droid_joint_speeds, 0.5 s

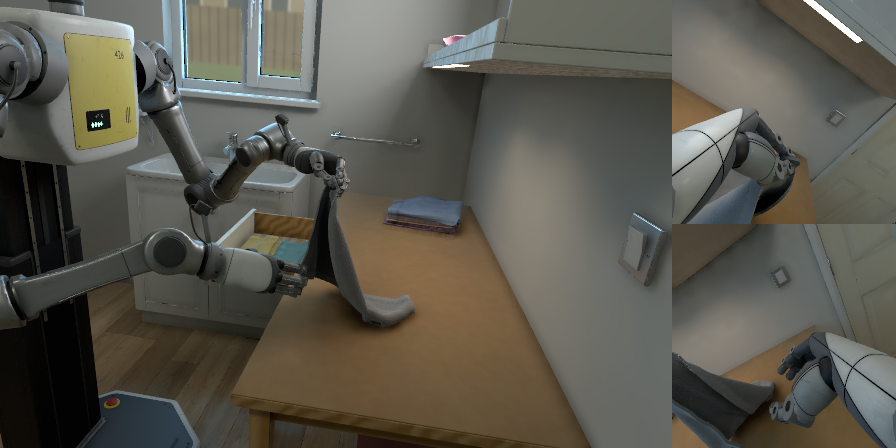R joints -1 31 -31 122 5 -35 96, 557 -127 981, 33 84 -42, 93 -37 0, 43, tips 14 22 134, 25 80 136, 6 81 135, -12 81 131. L joints 14 16 -27 127 4 -59 95, 616 63 1111, 40 -84 -37, -90 -43 -1, 0, tips 17 -43 134, 26 -54 136, 3 -51 135, -12 -51 131. Torso joints 835. Base. Camera 735 -912 1363, -11 94 -33, 99 14 8

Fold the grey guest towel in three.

[0.00, 0.00, 0.00, 0.00, 0.00, 0.00, 0.00, 0.59, 0.000, 0.000, 0.000, 0.000, 0.000, 0.000, 0.000, 0.000, 0.000, 0.000, 0.000, 0.000, 0.00, 0.00, 0.00, 0.00, 0.00, 0.00, 0.00, 1.00, 0.000, 0.000, 0.000, 0.000, 0.000, 0.000, 0.000, 0.000, 0.000, 0.000, 0.000, 0.000, 0.000, 0.000, 0.000, 0.000]
